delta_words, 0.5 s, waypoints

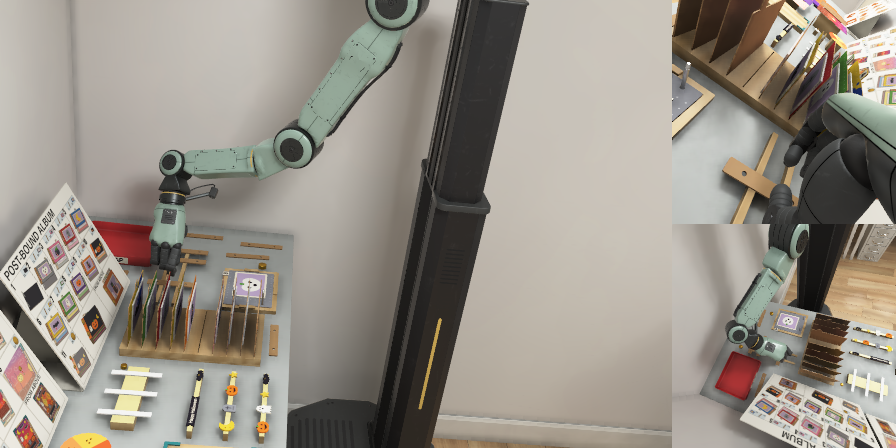R -287 1018 1632, 0 100 0, 0 0 -100, 11, tips 22 35 129, 23 78 130, 8 53 90, -13 48 80. Base. Camera 1071, 6 46 89, 99 -12 0

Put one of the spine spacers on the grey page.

R left 5 down 44 near 5 ccw 2t500500500i500500500m500500501r500500500 B500500500
